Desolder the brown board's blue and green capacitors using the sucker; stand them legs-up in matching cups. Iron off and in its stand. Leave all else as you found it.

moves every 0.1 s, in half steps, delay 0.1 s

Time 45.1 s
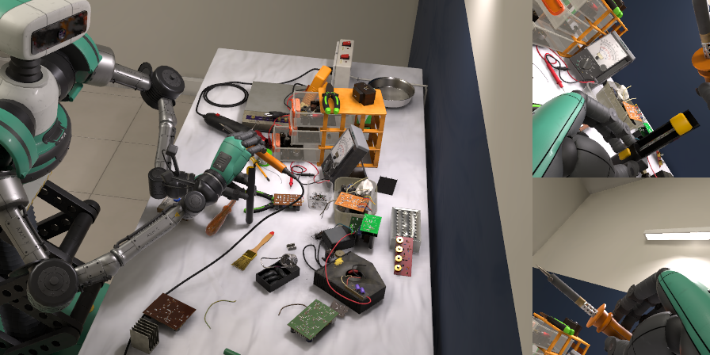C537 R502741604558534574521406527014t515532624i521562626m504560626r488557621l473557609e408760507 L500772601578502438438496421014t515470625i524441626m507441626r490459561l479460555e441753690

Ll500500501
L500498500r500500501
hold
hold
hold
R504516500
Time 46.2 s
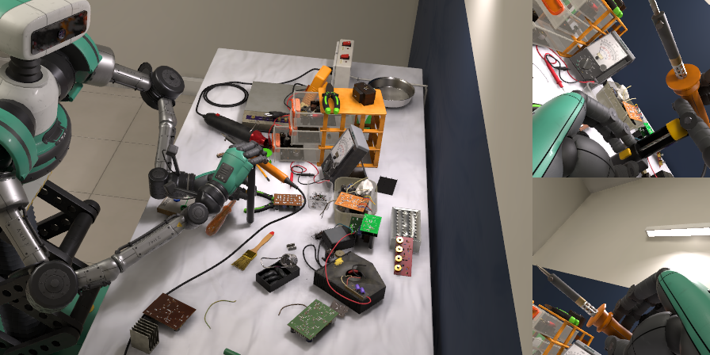C537 R503750604558534574521406526013t515533624i521562626m504560626r488558622l473557609e407764510 L500772601578503438438496421014t515470625i524442625m507441626r490459563l478460557e441753690

R502550499 Li500502500
R503550501t497519493i500485495m500493497
R503546501
R503542501
hold
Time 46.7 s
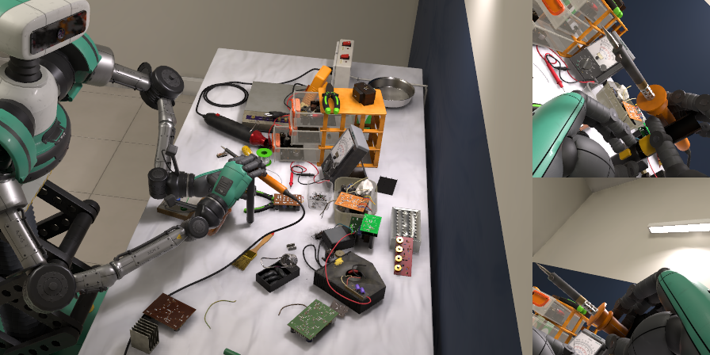C537 R503758604558534574521406526013t515534624i522563626m504561626r488559622l473557609e405767512 L500772601578502438438496421014t515470625i524442626m507441626r490459563l479461558e440753689

R504524498498500501500t502520493i498485495r500496498
hold
R504522500
Rt499516493i499481494
hold
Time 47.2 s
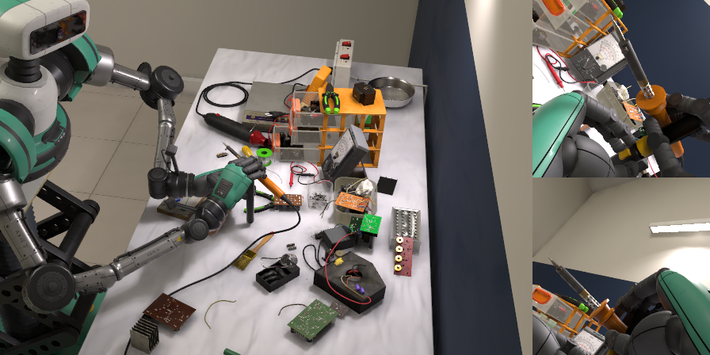C537 R503759604558534574521406527012t518538624i521567627m503563627r487560622l473557609e405767512 L500772601579502438438496421014t515470625i524442626m507441626r490459563l479461558e440753690

hold
R504522500
R504524500
Rt500516493i499481494r501497499
hold
R505524502 L504500498
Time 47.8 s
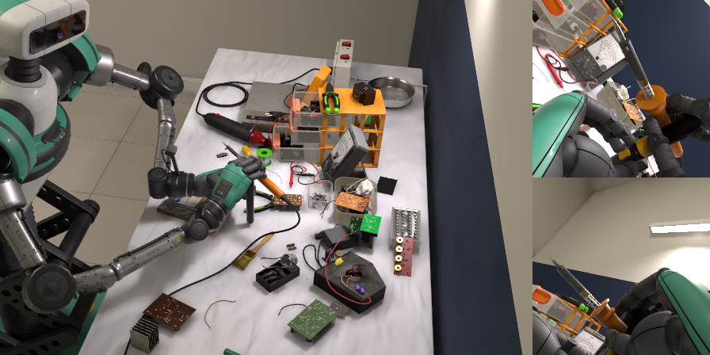C537 R503759604558534574520406527012t518539623i521568627m503564627r487560622l473557609e405767512 L500772601578502438438496421014t515470625i524442626m507441626r490459563l479461558e440753690

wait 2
Lt501497499
Lt501499500i500501500m500501500
Lt500501500i500499500m500499500
Lt500501500i500499500
Lt500502500i500498500m500498500
Lt500503500i500498500m500497500
